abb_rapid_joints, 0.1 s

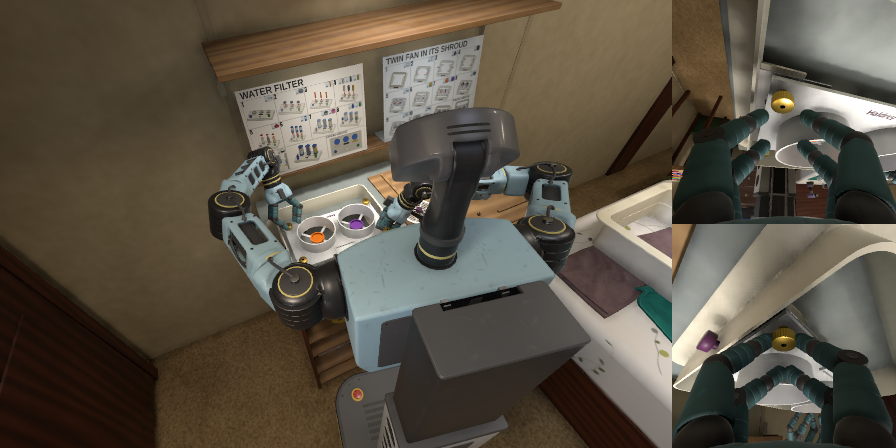R joints 78 47 -90 122 -108 61 106, 431 -48 74, 22 39 -90, -87 49 0, 17, tips 19 -17 131, 19 17 131, -19 7 127, -19 -5 127. L joints 93 33 -107 54 -59 99 -46, 516 248 92, -42 -20 -88, 43 -90 0, 30, tips 18 23 131, 19 -23 131, -19 -23 131, -19 23 131. Torso joints 649. Base. Camera -240 205 828, 69 -10 -72, -20 -98 -6
T_ROB_R: MoveAbsJ [78.0,47.4,-89.7,121.6,-108.4,61.3,105.9], vmax, fine, tool0;
T_ROB_R: g_MoveTo 17.3;
T_ROB_R: Set_thumb [18.7,-16.7,130.6];
T_ROB_R: Set_index [18.6,16.8,130.6];
T_ROB_R: Set_middle [-18.6,6.9,127.1];
T_ROB_R: Set_ring [-18.6,-4.7,126.7];
T_ROB_L: MoveAbsJ [93.2,33.4,-107.5,54.2,-59.3,98.9,-45.6], vmax, fine, tool0;
T_ROB_L: g_MoveTo 29.8;
T_ROB_L: Set_thumb [18.5,23.3,131.0];
T_ROB_L: Set_index [18.6,-22.8,130.9];
T_ROB_L: Set_middle [-18.6,-22.6,131.0];
T_ROB_L: Set_ring [-18.6,22.8,131.1];
Set_torso [649.3];
Set_base [0.0,0.0,0.0];

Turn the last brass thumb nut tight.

T_ROB_R: MoveAbsJ [77.8,47.4,-89.5,121.7,-108.5,61.5,105.9], vmax, fine, tool0;
T_ROB_R: g_MoveTo 2.3;
T_ROB_R: Set_thumb [18.7,-3.8,125.8];
T_ROB_R: Set_index [18.6,-4.2,121.6];
T_ROB_R: Set_middle [-18.6,-1.9,123.5];
T_ROB_R: Set_ring [-18.6,3.9,122.5];
T_ROB_L: MoveAbsJ [95.7,44.8,-109.0,67.7,-53.3,84.0,-15.8], vmax, fine, tool0;
T_ROB_L: Set_thumb [18.4,23.1,131.0];
T_ROB_L: Set_index [18.6,-23.5,131.0];
T_ROB_L: Set_middle [-18.6,-22.5,131.0];
T_ROB_L: Set_ring [-18.6,22.5,131.0];
Set_base [0.0,-0.1,0.0];
